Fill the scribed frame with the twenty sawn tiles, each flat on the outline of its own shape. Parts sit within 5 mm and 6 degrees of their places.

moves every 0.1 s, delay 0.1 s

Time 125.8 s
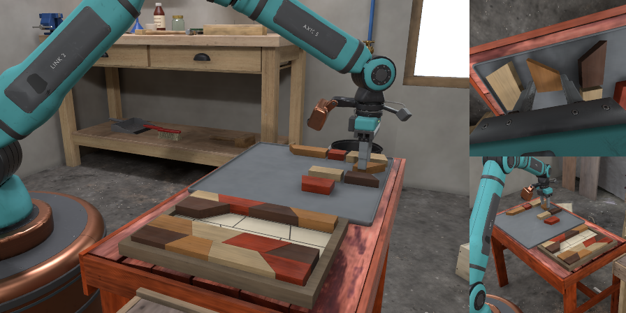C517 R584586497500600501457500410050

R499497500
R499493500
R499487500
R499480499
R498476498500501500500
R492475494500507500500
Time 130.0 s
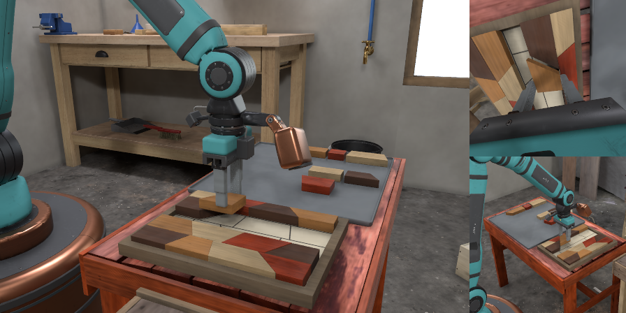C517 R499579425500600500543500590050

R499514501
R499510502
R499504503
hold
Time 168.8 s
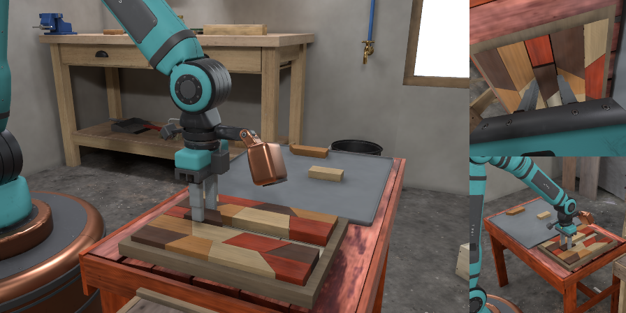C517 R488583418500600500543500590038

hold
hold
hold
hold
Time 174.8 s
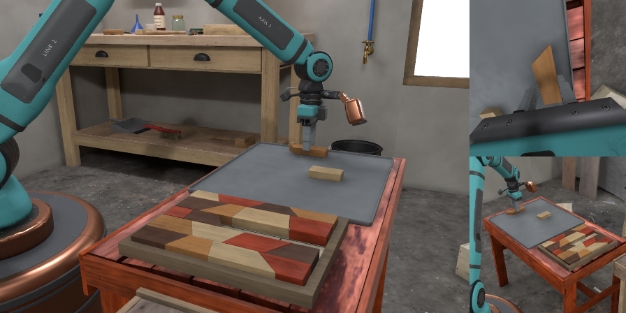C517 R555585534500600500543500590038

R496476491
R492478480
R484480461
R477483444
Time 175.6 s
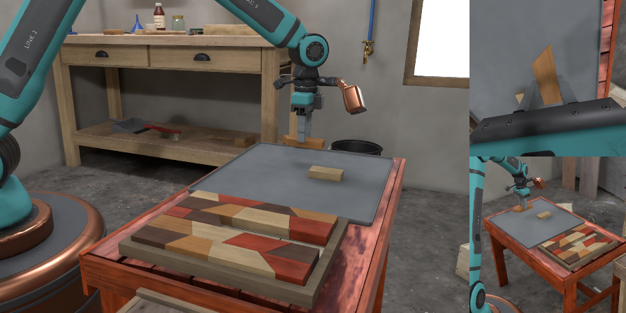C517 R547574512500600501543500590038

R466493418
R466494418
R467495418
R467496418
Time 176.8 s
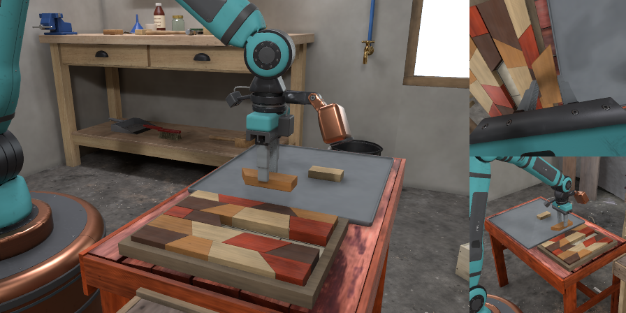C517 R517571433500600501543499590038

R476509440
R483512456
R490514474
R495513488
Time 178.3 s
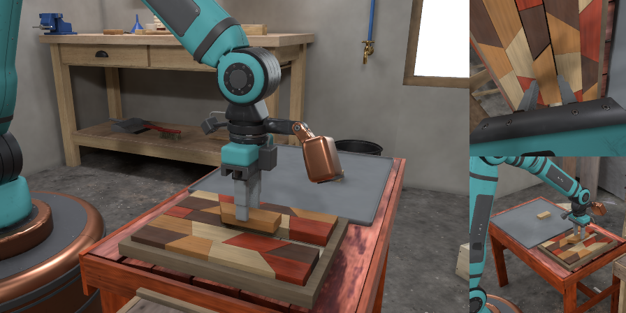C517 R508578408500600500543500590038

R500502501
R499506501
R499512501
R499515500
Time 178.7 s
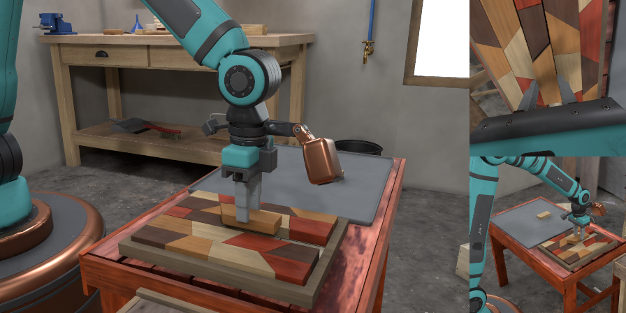C517 R508579408500600500543500590038

R499513500
R498508500
R498503501
R498501501
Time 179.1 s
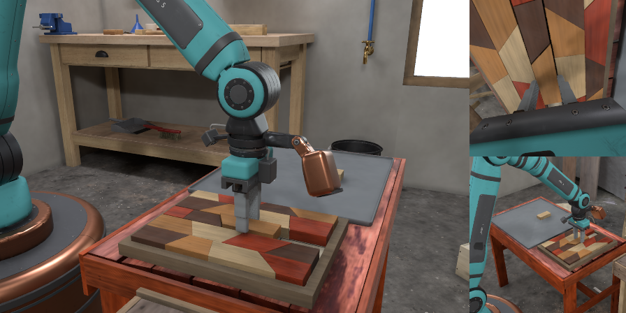C517 R507583408500600500543500590038

hold
hold
hold
hold
R499499500500500500510
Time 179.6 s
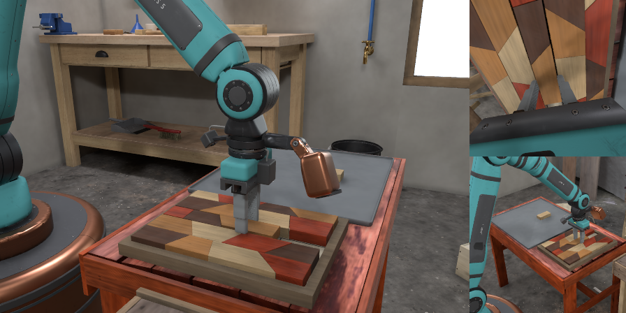C517 R507584409500600500543500590038

R499499500500500500508
hold
hold
R500495500
R500489500
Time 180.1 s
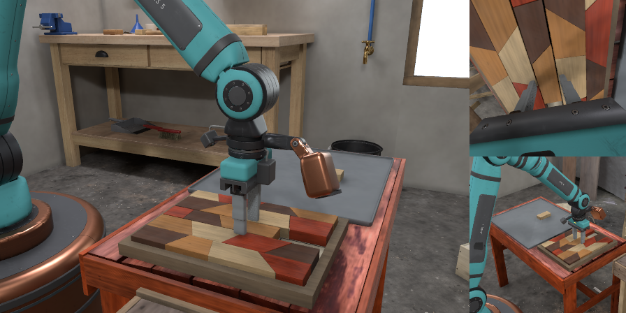C517 R507584409500600500543500590046

R503482505500500500509
R507477513
R517476527
R528478542
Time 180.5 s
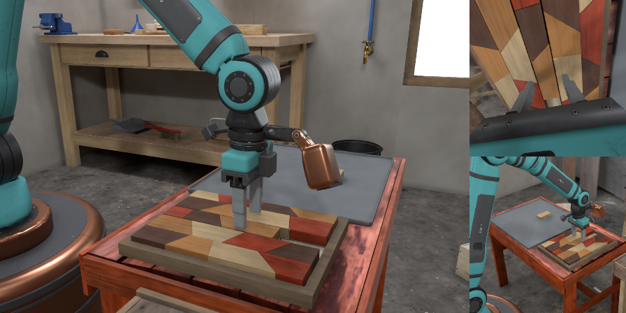C517 R508580410500600500543500590055

R538483557
R544488566
R547492572
R548494573
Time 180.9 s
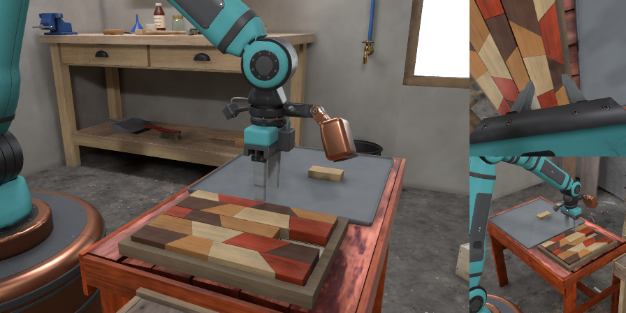C517 R518574426499600500543501590055

R549496575
R549497574
R550499574
R549500574
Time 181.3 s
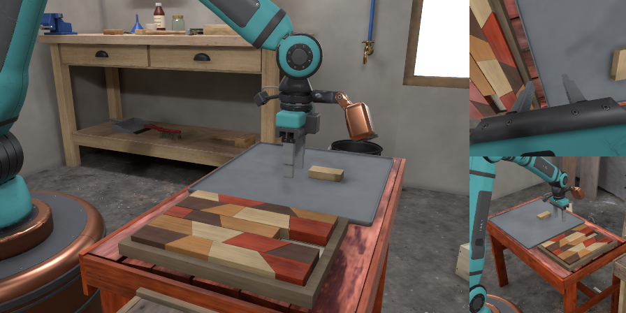C517 R534572450499600499543501590055

R548503573
R546506570
R540511560
R531517547
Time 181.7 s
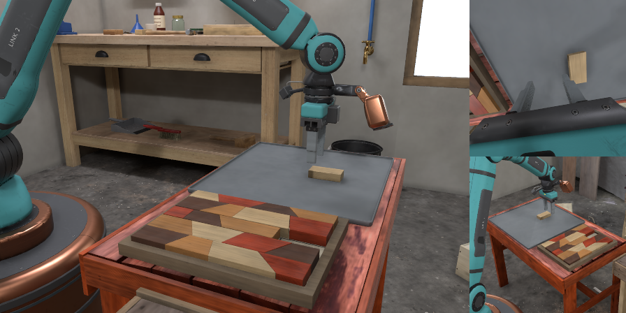C517 R549573473499600499543501590055

R520519530
R510518516
R504512506
R500507501
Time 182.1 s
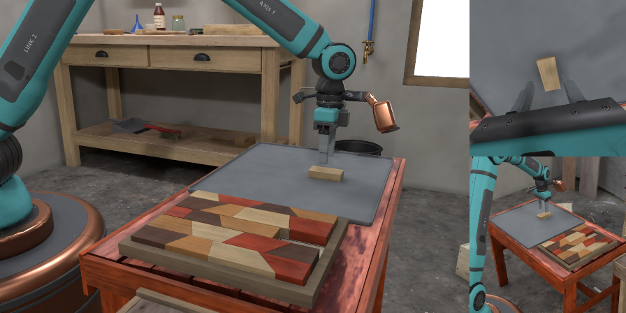C517 R558579486499600500543501590055

hold
hold
hold
hold
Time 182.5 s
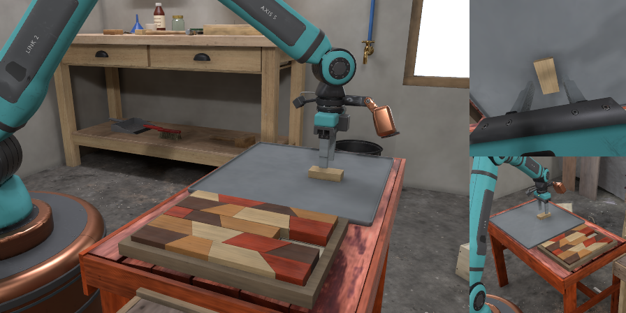C517 R558581487500600500543500590055

hold
hold
R499498499
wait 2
R499504500
R499510500
R499513500
R499512500500500500489
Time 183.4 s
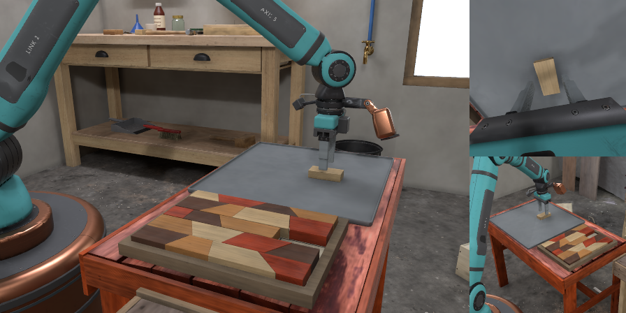C517 R558583486500600500543500590055

R499507500
hold
hold
R499499500500500499484
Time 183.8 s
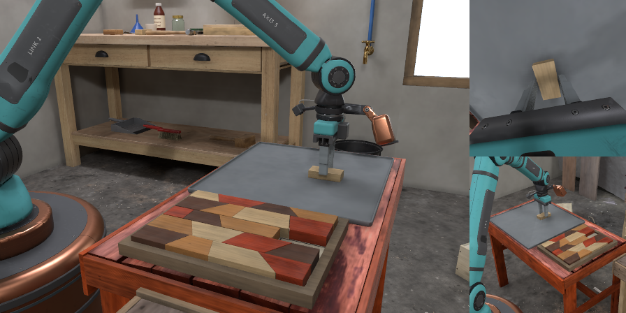C517 R558586486500600500543500590044

hold
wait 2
R500498500
R500493500
R500487499
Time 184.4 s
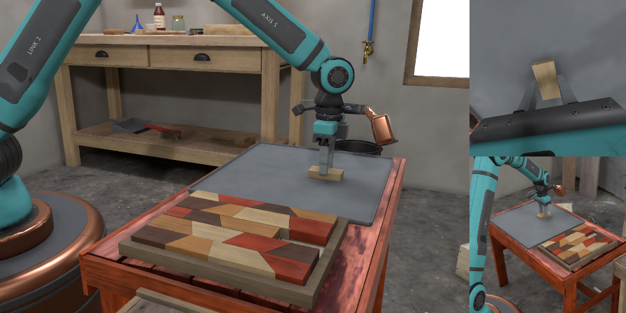C517 R558586486500600500543500590038

R499480499
R498476498
R496474491
R492474480
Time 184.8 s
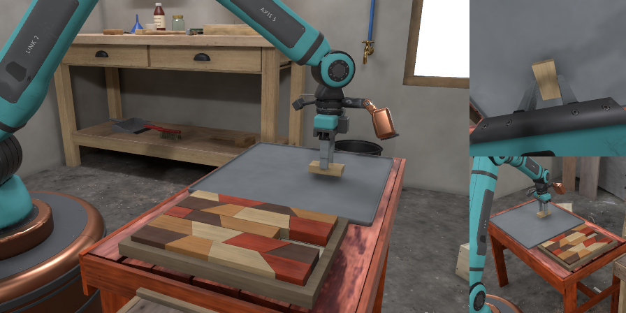C517 R558582486500600500543500590038

R485477460
R479481443
R475485428
R472488421
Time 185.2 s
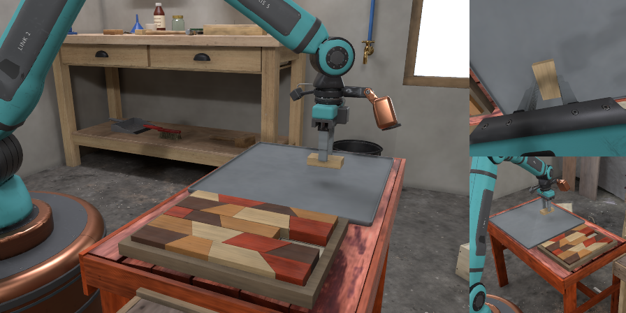C517 R554575476500600500543500590038

R471491417
R470493416
R470494416
R470495416
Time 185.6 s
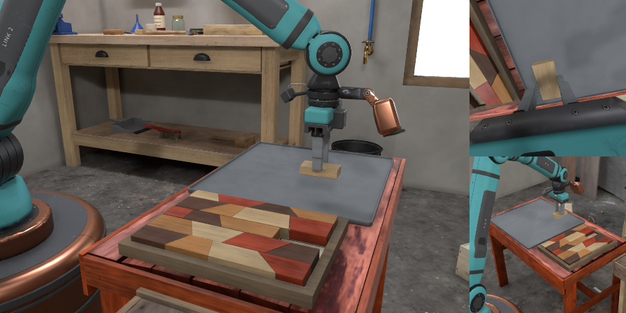C517 R546572450501600501543499590038

R470496416
R470498416
R471501419
R472504425
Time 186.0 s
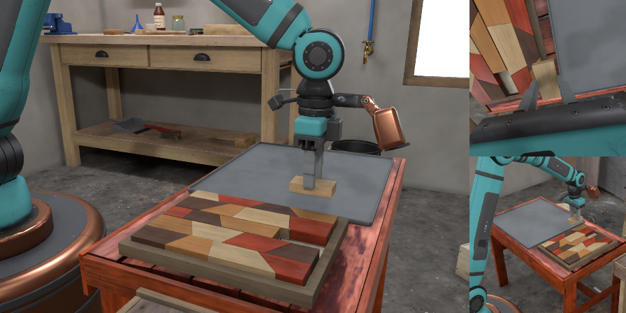C517 R537571423501600501543499590038

R477509439
R483514455
R491516474
R496514488
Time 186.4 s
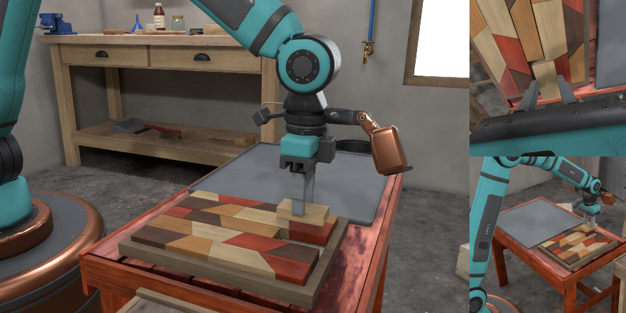C517 R529573402500600501543499590038

R499509497
R499504500
hold
hold
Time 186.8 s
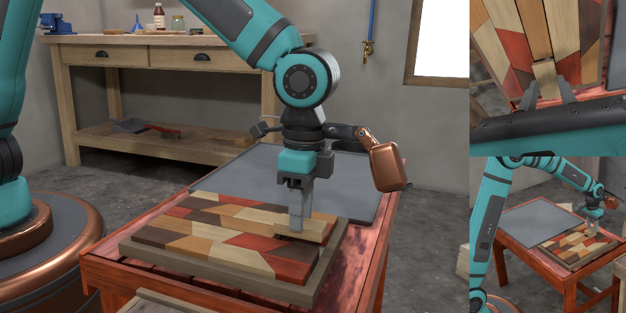C517 R529577398500600500543500590038

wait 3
R500499501
hold
hold
R500502501
R499505502
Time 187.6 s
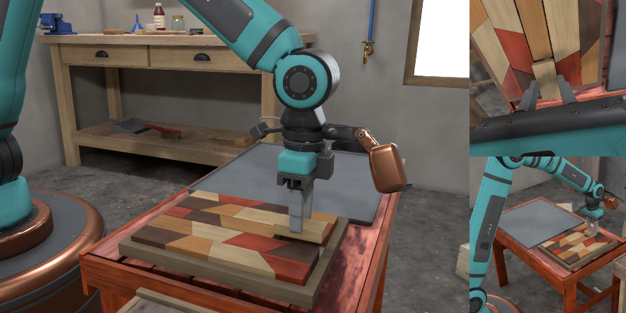C517 R529578398500600500543500590038

R499511502
R499515501
R499514500
R499509500
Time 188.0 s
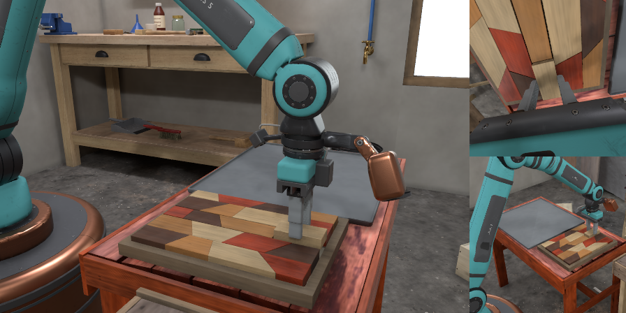C517 R529582399500600500543500590038

R499504500
hold
hold
hold
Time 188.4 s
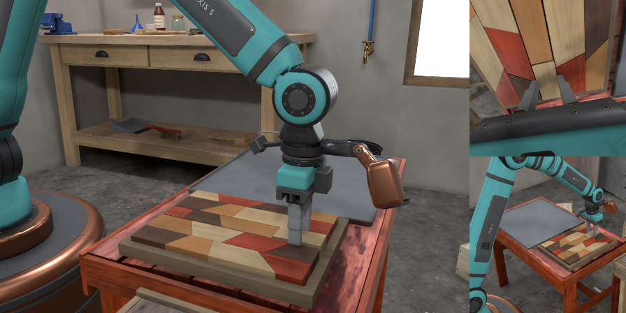C517 R528584399500600500543500590038

hold
R500499500500500500510
R500499500500500500508
hold
hold
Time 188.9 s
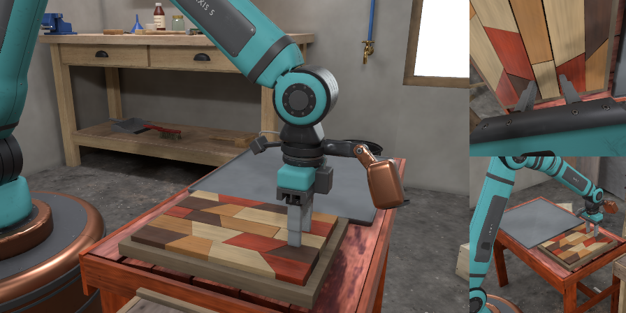C517 R529584399500600500543500590046

R499495501
R499489501
R497482502500500500540
R494478503500500500540
R488469506500500500540
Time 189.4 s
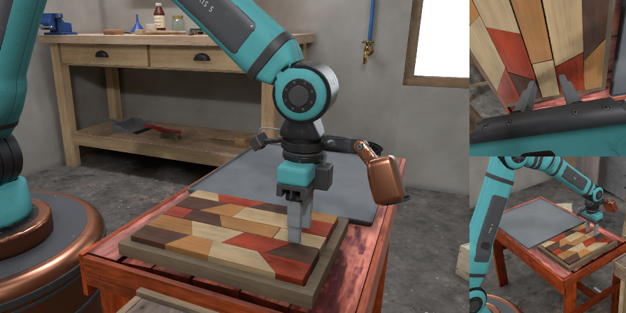C517 R528581399500600500543500590052

R481457508500500500537
R474444511
R470435513
R468432514
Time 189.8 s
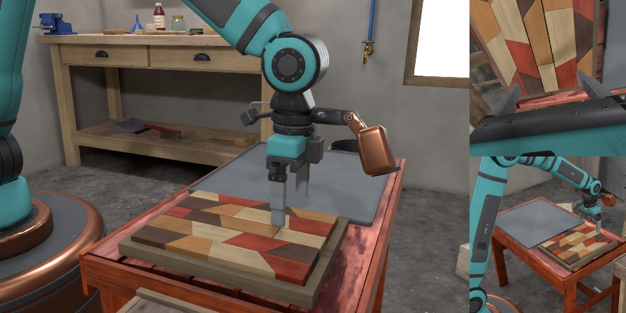C517 R523570401500600500543500590110

R469434513
R472442511
R478455509
R486470506
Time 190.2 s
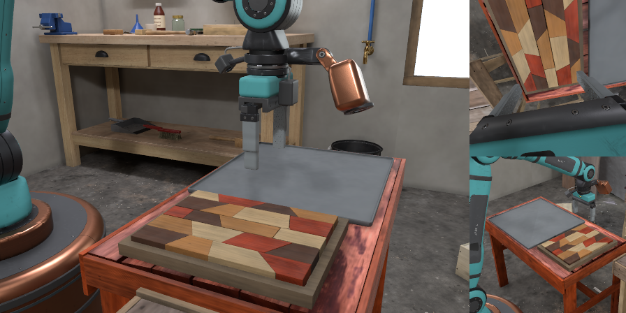C517 R514549405501600500543500590110

R493484504
hold
hold
R499498500
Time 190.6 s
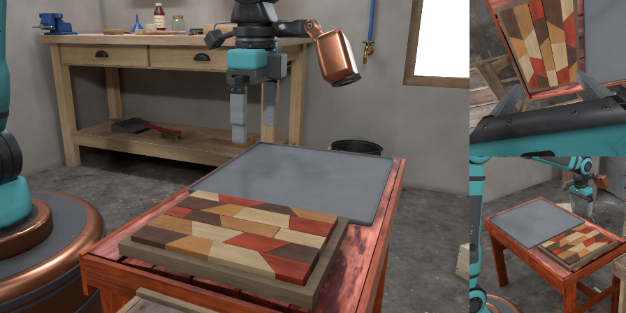C517 R510541407500600500543500590110

hold
hold
hold
hold
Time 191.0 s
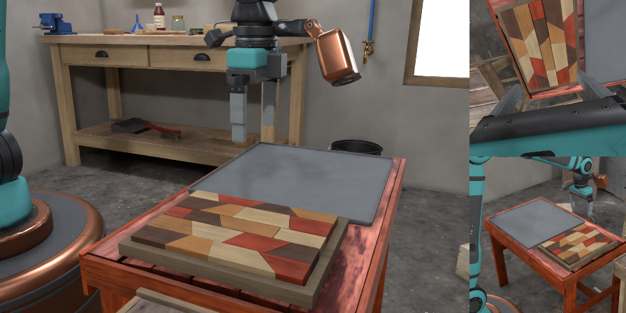C517 R510541406500600500543500590110

hold
hold
hold
hold
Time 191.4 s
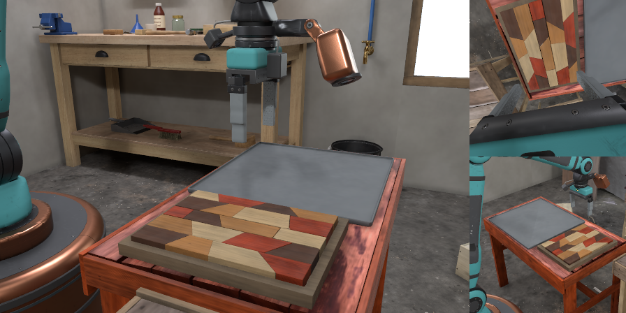C517 R510541406500600500543500590110

done
